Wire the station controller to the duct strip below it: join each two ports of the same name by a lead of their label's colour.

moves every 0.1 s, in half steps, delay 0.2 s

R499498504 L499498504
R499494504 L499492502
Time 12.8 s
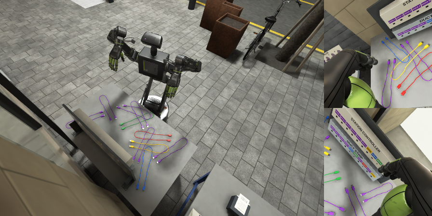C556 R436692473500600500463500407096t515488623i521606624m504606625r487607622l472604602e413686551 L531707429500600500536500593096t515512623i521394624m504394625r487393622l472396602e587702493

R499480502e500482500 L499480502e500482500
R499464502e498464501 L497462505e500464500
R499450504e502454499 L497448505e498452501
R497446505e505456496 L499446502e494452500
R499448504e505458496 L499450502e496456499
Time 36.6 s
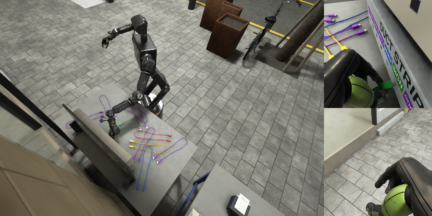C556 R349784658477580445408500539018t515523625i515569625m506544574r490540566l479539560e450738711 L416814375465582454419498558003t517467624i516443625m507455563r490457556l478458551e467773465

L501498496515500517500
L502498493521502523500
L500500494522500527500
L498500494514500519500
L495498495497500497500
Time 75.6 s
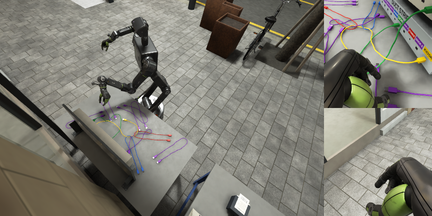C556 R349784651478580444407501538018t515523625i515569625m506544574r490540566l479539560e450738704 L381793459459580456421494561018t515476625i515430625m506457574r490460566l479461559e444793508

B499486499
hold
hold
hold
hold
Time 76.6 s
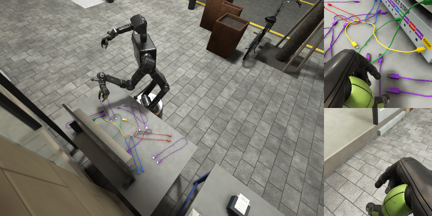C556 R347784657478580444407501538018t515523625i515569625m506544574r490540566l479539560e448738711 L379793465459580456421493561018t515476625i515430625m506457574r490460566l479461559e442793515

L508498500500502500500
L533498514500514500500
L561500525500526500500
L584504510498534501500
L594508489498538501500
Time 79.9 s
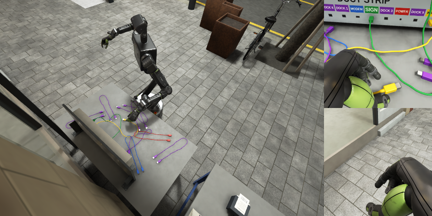C556 R347783657477580444407500538018t515523625i515569625m506544574r490540566l479539560e448738711 L442816431442580517529500596018t515476625i515430625m506457574r490460566l479461559e535784495

L485508500t500496500i500504501
L473518499
L477530498t500498500i500501500
L489538499t500499500i500502500
L498532501
L500522500
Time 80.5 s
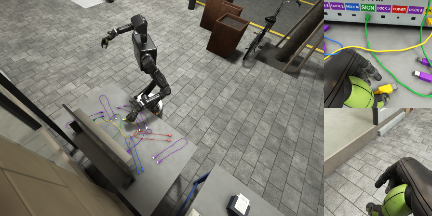C556 R347783657477580444407500538018t515523625i515569625m506544574r490540566l479539560e448738711 L438821431442580517529500596013t515473625i515432626m506457574r490460566l479461559e532787495

L500510500
hold
hold
Li499500499
Lt499495500i500507500
hold
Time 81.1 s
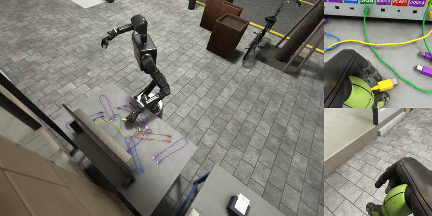C556 R347783657477580444407500538018t515523625i515569625m506544574r490540566l479539560e448738711 L438825431442580517529500596012t516473625i515434626m506457575r490460566l479461559e531788496

Lt499494500
Lt500494499i501508499
Lt499498499i500505499
Lt500488496i502514495m500500498r500499499l500500499
Lt501478492i504522491m500500497r500500497l500500497
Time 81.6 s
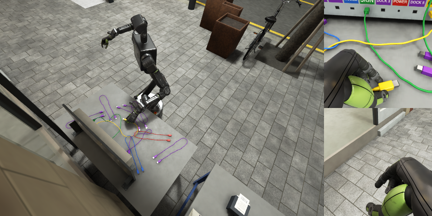C556 R347783657477580444407500538018t515523625i515569625m506544574r490540566l479539560e448738711 L438825431442580517529500596004t516468625i516441626m506457575r490460566l479461559e531788496

Lt502473490i505525489m500500497l501500497
Lt502471488i505526487m500500497r500500497
Lt501479492i503520491m500500497r500500497l501499497
Lt501486495i503514495m500500497r500500497
Lm500500497r500500497
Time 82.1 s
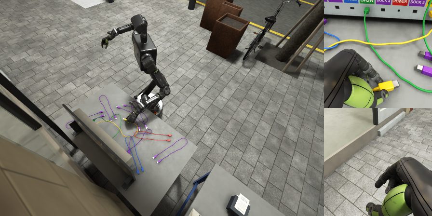C556 R347783657477580444407500538018t515523625i515569625m506544574r490540566l479539560e448738711 L438825431442580517529500596002t516467624i516442625m506457570r490460562l479461556e531788496

Lm500500497r500500497l500500498
Lm500500497l500500498
L499498498
L499492498m500500497r500499498l500499498
L499482498
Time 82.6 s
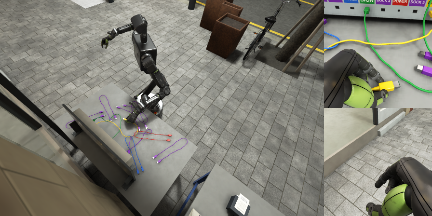C556 R347783657477580444407500538018t515523625i515569625m506544574r490540566l479539560e448738711 L438825431442580517529500596003t516467624i517442626m506457566r490460559l479460553e531788496

L500468500
L498458501m500499499r500499499l500499499
L498452499
L499452498
L499468498t502486496m500499499r499498499
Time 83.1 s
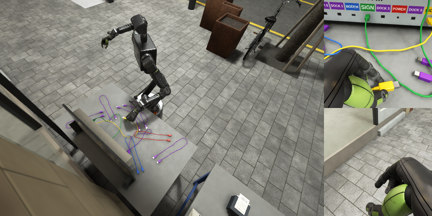C556 R347783657477580444407500538018t515523625i515569625m506544574r490540566l479539560e448738711 L438816431442580517529500596003t516467624i517442626m506456563r491459557l478458551e532786494

hold
hold
hold
L493474489502486499500
L485450481502470499500
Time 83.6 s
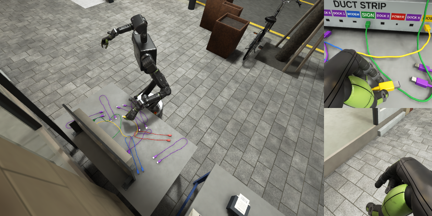C556 R347783657477580444407500538018t515523625i515569625m506544574r490540566l479539560e448738711 L438812431442580517529500596004t516467624i517442626m506455562r490457556l478458550e533785493

L478440473499464498500t503484495i501516494
L475446468499462498500t503485496i501514495
L471446462500462500500t503484495i502516494
L470450460500462500500t502485496i502514495e440502454
L470450458499462498500
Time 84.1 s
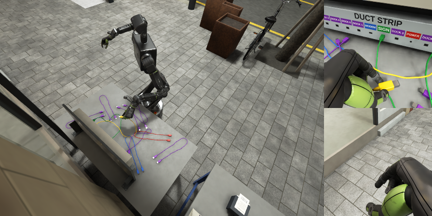C556 R347783657477580444407500538018t515523625i515569625m506544574r490540566l479539560e448738711 L432798423440580499498500600004t517467624i516442626m507455562r490457556l478458550e520789488

L468452459499462498500
L466454458500462500500
L466456458502462499500
L463458456501462498500
L463460454499464498500
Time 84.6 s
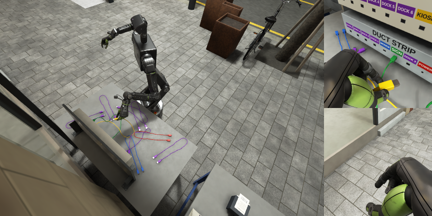C556 R347783657477580444407500538018t515523625i515569625m506544574r490540566l479539560e448738711 L424786410444580478463499593004t517467625i516442626m507455562r490457556l478458550e501786474

L460464453499464498500
L460468453500462500500
L458472451500462500500
L456480452500464500500
L459488457500468500500t501484495i503516494
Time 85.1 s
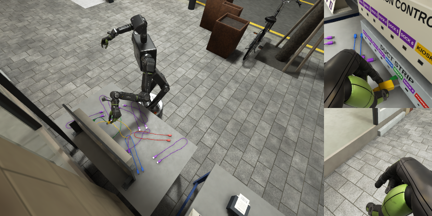C556 R347783657477580444407500538018t515523625i515569625m506544574r490540566l479539560e448738711 L414777396456581461433499574004t517467625i516442626m507455562r490457556l478458550e477777466

L465496464500476500500t501481493i503519492
L482498480500486500500t501478492i504522491
L496498495t502475490i505525489
L502498499498500501500t502477491i504523490
Lt501486495i503515494
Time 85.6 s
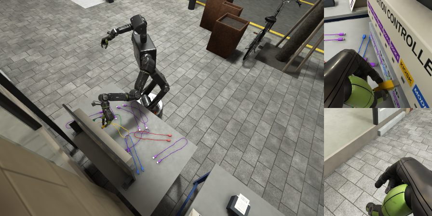C556 R347784657478580444407500538018t515523625i515569625m506544574r490540566l479539560e448738711 L408776388464581454420499560003t516467624i516442626m507455562r490457556l478458550e461770466

hold
hold
hold
L502498501
L505496503
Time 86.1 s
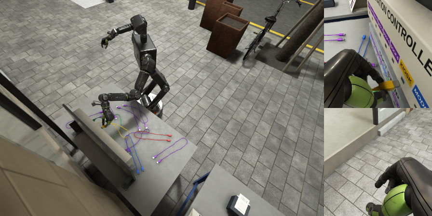C556 R347784657478580444407500538018t515523625i515569625m506544574r490540566l479539560e448738711 L408776388464581453420500560004t516467624i517442626m507455562r490457556l478458550e462770466

hold
hold
hold
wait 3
L501498496504494499500
L500498492505490496500t502486496i501514495
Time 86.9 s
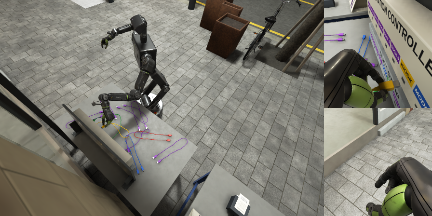C556 R347784657478580444407500538018t515523625i515569625m506544574r490540566l479539560e448738711 L408776388464581453420500560004t516467624i517442626m507455562r490457556l478458550e462771466

L497498490
L498498492
hold
L502498499
hold
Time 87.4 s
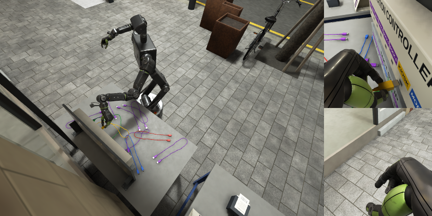C556 R347784657478580444407500538018t515523625i515569625m506544574r490540566l479539560e448738711 L407776386467582454418499557004t516467624i516442626m507455562r490457556l478458550e458767466

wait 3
L501496498499504498500
L499496496497508497500
L498496494498506499500
L496498493
hold
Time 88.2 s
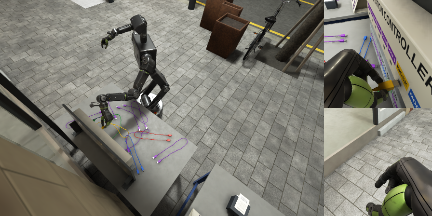C556 R347784657478580444407500538018t515523625i515569625m506544574r490540566l479539560e448738711 L407776386467582454419501559004t516467624i516442626m507455562r490457556l478458550e458767465

hold
Lt503483494i503517493
Lt503480493i504520492
Lt504475490i505525489
L497498497t504473489i505527487
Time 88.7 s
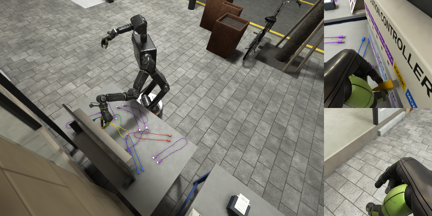C556 R347784657477580444407500538018t515523625i515569625m506544574r490540566l479539560e448738711 L406776385467582454420501560004t516467624i516442626m507455562r490457556l478458550e458767465

L494498493501500502500t504470487i504530485
L492498492503500503500t504473489i505527487
L489500491504502505500t505471487i506530485
L487502489504502505500
L485502490504500505500
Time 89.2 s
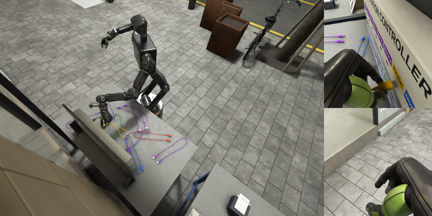C556 R347784657477580444407500538018t515523625i515569625m506544574r490540566l479539560e448738711 L405776384466583455420500560003t515466624i516442626m507455562r490457556l478458550e456765465

L485502492
L486502494501502504500
hold
L488504493t508472488
hold
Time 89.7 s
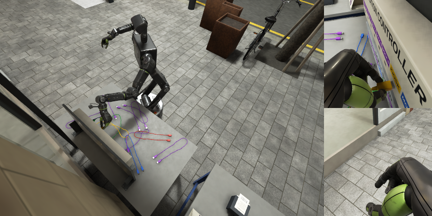C556 R348783657477580444407500538018t515523625i515569625m506544574r490540566l479539560e448738711 L405775383464583456419496559002t513465623i516441626m507455562r490457556l478458550e455764465

hold
L483506492497502505500
L481508493494502510500
L481508493t505472488
hold
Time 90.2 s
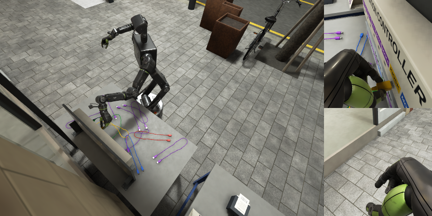C556 R348783657477580444407500538018t515523625i515569625m506544574r490540566l479539560e448738711 L405775383463581455420496559002t513465623i516441626m507455562r490457556l478458550e456765465

hold
hold
L486504495501502502500
L489504499t506479492i505525490
L496500501t502493498i502509498
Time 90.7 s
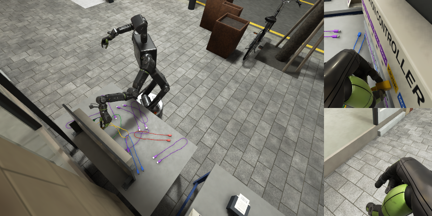C556 R347783657477580444407500538018t515523625i515569625m506544574r490540566l479539560e448738711 L404776382461580454420495559002t511465623i516440626m507455562r490457556l478458550e456765465

L502498501t500501500i500499500e515502494
L503498503t499503500i500497500
L503498503t499505500i499496499
L507500509493502504500
L512502513485502506500t500502500
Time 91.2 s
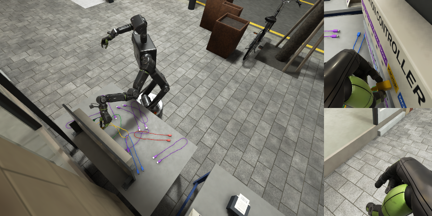C556 R347784657477580444407500538018t515523625i515569625m506544574r490540566l479539560e448738711 L404776383460580455420494560006t511467623i515437626m507455562r490457556l478458550e458766465

L514504515481502507500
L514504513482504509500t501500500m500500502r500501502l500501501
L514504515482504509500t502500501m500501505r500501504l500501503
L514504513483502507500t503501501i500501500m500503506l501502506
L508502508490502503500m500500505r500501506l500501504
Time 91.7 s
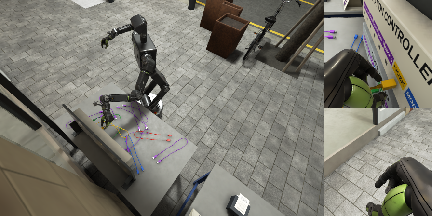C556 R347784657477580444407500538018t515523625i515569625m506544574r490540566l479539560e448738711 L406777386454570446422498563010t511470623i515435626m507455563r490458557l478459551e468775467

Lt502500500m500500503
Lt501500500m500500502r500500503l500500502
Lt501495500i501506500m500500506r500501504l501501504
hold
Li501506500
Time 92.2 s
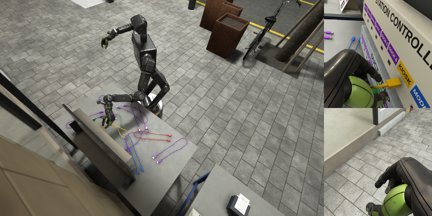C556 R347784657478580444407500538018t515523625i515569625m506544574r490540566l479539560e448738711 L407777387452566442423500564009t514470624i515435626m507457570r490459563l478460557e470777467

L502498499t500496500i500505500
Lt500499500i500502500
Lt501489497i502512496m500500498r500499498l500500499
Lt502478491i504523489m500500497r500500497l501500497
Lt503474489i505527487m500500497r500500497
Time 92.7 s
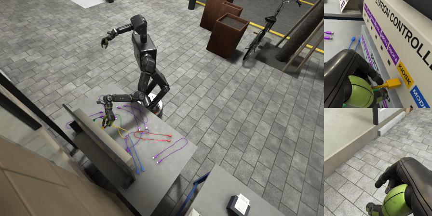C556 R347784657477580444407500538018t515523625i515569625m506544574r490540566l479539560e448738711 L407777387452566442423500564000t515465624i516443626m507456575r490460566l479461560e470777467

L500498500t501482493i503520491m500500497r500500497l501499497
L497496497t501481492i502522490m500500497r500500497l501499497
L493496496t501482493i503521491m500500497r500500497
L488498493t501484494i502519492m500500497r500500497l500500498
L483498490499500502500t501485494i502518492m500500497r500500497l500500498
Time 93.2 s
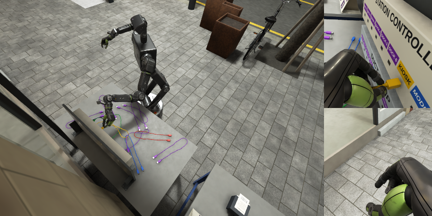C556 R347783657477580444407500538018t515523625i515569625m506544574r490540566l479539560e448738711 L407777387452566442423500564000t516461623i518445625m507456570r490460562l479460555e470777467

L480500489t501487495i500516493m500500497l500500498
L473498487t501489497i496513495m500500497r500499498l500499498
L478504489t504491497i500512495m500500497r500499498
Lt505492498i501512496
Lt505494498i501511496m500499498r500499499l500499499
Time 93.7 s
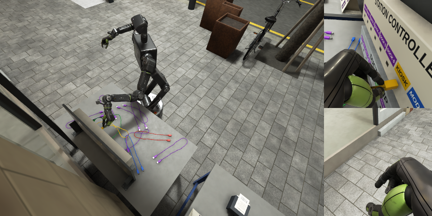C556 R348783657477580444407500538018t515523625i515569625m506544574r490540566l479539560e448738711 L406776386453566441422500563000t510459623i517444626m507456565r490460558l479460552e467776467

Lt505495499i501510497
L485508492i502510497
L493502496t504500500i501504498m500500502r500500501l500500501
L500498500t503510501i500494500m500500504r500501504l500501503
L500498500t502516501i499487500m499501509r500501508l501502507
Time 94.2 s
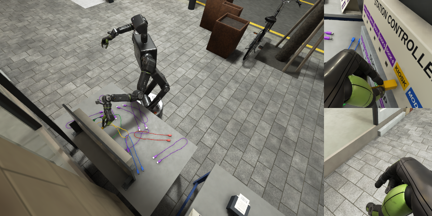C556 R348783657477580444407500538018t515523625i515569625m506544574r490540566l479539560e447738711 L406776386453566441422500563000t513460623i516444626m507455563r490459557l478459551e467776467

L503496503t500515501i499487500m500501505l500501504
L515484517i499487500m500500503
L526474534500502500500m500500502r500500502l500500502
L531472545502514499500i500499500l500500502
L532480547503528497500t500501500e565510497
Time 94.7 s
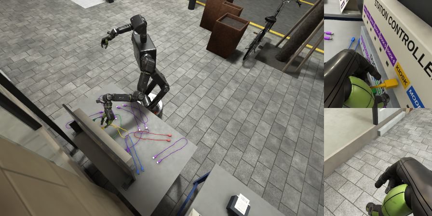C556 R347784657477580444407500538018t515523625i515569625m506544574r490540566l479539560e448738711 L407774389452566442423500564018t515475624i515429625m507456570r490460565l478460556e469777467

L529490546503534497500i500502500m500500502l500500501e574508496
L525494545503536497500l501501501
L523500546505538495500m500500502
L520500544505538495500i500501500
L519504545503538495500
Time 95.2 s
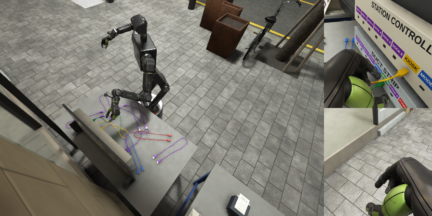C556 R347784657477580444407500538018t515523625i515569625m506544574r490540566l479539560e448738711 L414771404439569461446500584018t515476624i515429625m506456573r491460566l479461559e489780468

L519506545503538495500
L519510545503538495500
L517510545503538495500e554504516
L514512544501536496500e550504517
L514512544501536496500e547504518
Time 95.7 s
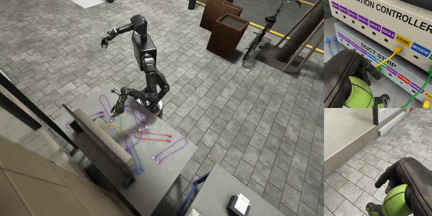C556 R347783657477580444407500538018t515523625i515569625m506544574r490540566l479539560e448738711 L418773417433573485478500598018t515476624i515430625m506456574r491460566l479461559e504782472

L512514544501538496500
L512514544501538496500
L510516545501538496500
L510518545500538494500
L510518545498538494500
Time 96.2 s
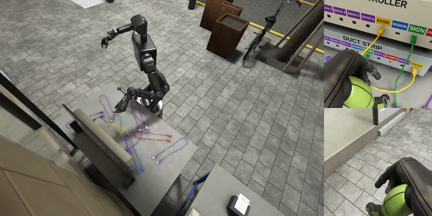C556 R347783657477580444407500538018t515523625i515569625m506544574r490540566l479539560e448738711 L421777429435576506509500600018t515476624i515430625m506456574r491460566l479461559e513783476

L510518543499536496500
L508518543499536496500
L507518542499532496500
L505510526499520498500
hold
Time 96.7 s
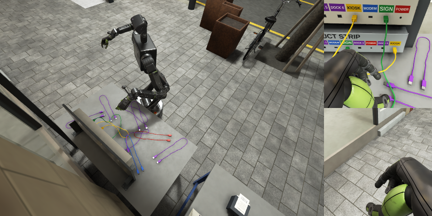C556 R347783657477580444407500538018t515523625i515569625m506544574r490540566l479539560e448738711 L424783443445579527544500590018t515476624i515430625m506456574r491460566l479461559e522783481

hold
hold
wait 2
L498502499499500498500
hold
hold
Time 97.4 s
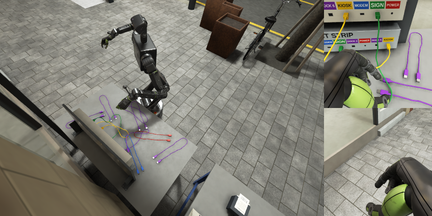C556 R347783657477580444407500538018t515523625i515569625m506544574r490540566l479539560e448738711 L424783444446580528547500588018t515476624i515430625m506456574r491460566l479461559e523783481

hold
B500501501
B501505505
B501512511
B502519518
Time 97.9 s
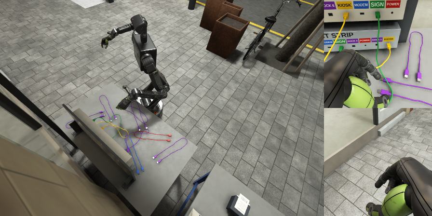C556 R347784656478580444407500538018t515523625i515569625m506544574r490540566l479539560e448738711 L424784444447580528547500588018t515476624i515430625m506456574r491460566l479461559e523783481

B502525524
B503531529
B503536534
B504541539
B504546544
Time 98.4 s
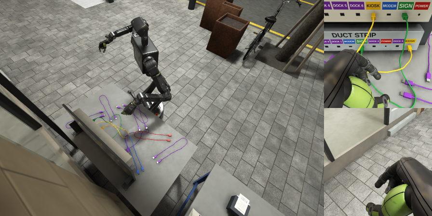C556 R345783629483580442404500528018t515523625i515569625m506544574r490540566l479539560e439738693 L442784425445580523538500593018t515476624i515430625m506456574r491460566l479461559e537783471

B504551549
B503555552
B504559556
B504562559
B504564561
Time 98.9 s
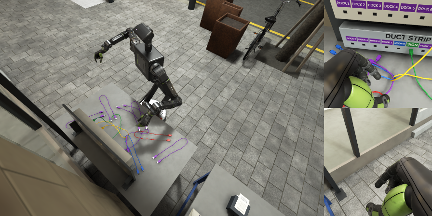C556 R346784584493580440401500512018t515523625i515569625m506544574r490540566l479539560e431738666 L476784398442580514522500597018t515476624i515430625m506456574r491460566l479461559e558783460

B504567563
B504568565
B504569566
B503569566
B504568565
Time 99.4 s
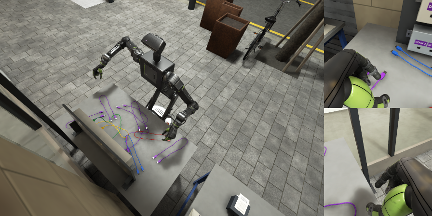C556 R365784513508580440401500486018t515523625i515569625m506544574r490540566l479539560e425738610 L537784367440580498497500600018t515476624i515430625m506456574r491460566l479461559e605783448

B504568565
B504567564
B503565561
B504562559
B504558556
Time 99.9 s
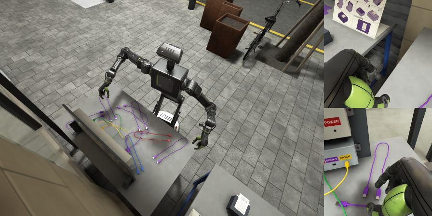C556 R398784454522580444407500463018t515523625i515569625m506544574r490540566l479539560e433738563 L600784353442580484473500596018t515476624i515430625m506456574r491460566l479461559e646783448

B504555552
B504551548
B503546544
B503540539
B503535534
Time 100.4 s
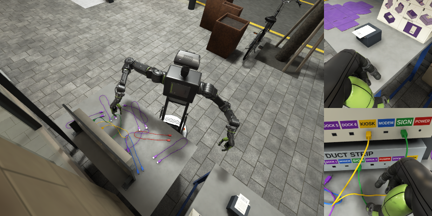C556 R433783414532580450416500446018t515523625i515569625m506544574r490540566l479539560e447738527 L651784353446580473455500589018t515476624i515430625m506456574r491460566l479461559e678783455

B503530528
B502524523
L498498501 B502518517
B501512511
B501505505
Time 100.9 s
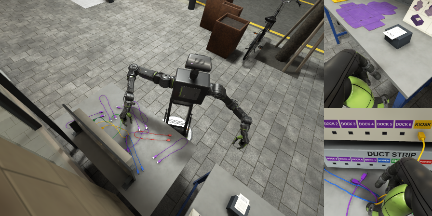C556 R454783397537580453421500439018t515523625i515569625m506544574r490540566l479539560e456738512 L676784357449580468447500585018t515476624i515430625m506456574r491460566l479461559e692783460

hold
hold
hold
hold
hold
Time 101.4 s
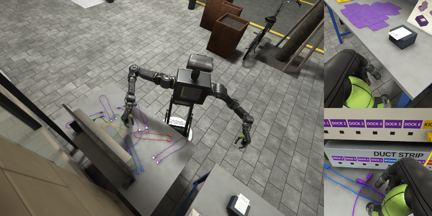C556 R456784394538580453422500438018t515523625i515569625m506544574r490540566l479539560e458738508 L679784358450580468446500584018t515476624i515430625m506456574r491460566l479461559e695783461

hold
hold
hold
R513502465
R530504429
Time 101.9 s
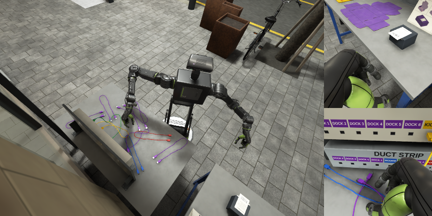C556 R456783394538580453422500438018t515523625i515569625m506544574r490540566l479539560e458738508 L679784358449580468446500584018t515476624i515430625m506456574r491460566l479461559e695783461

R541508406
R541512400
R545516399502508499500
R543520401502516499500
R544526403500522500500
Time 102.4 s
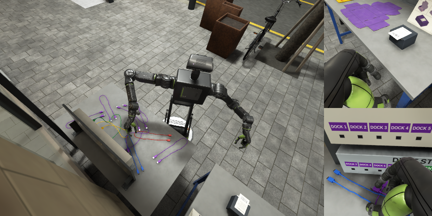C556 R466786371537580453421501439018t515523625i515569625m506544574r490540566l479539560e449731481 L679784357450580468446500584018t515476624i515430625m506456574r491460566l479461559e695783461

R544530403500526500500e516476348
R544536405500528500500e529488355
R545542407498528501500e541512362
R545552413498528501500e552536374 Le500504500
R542560420500528500500
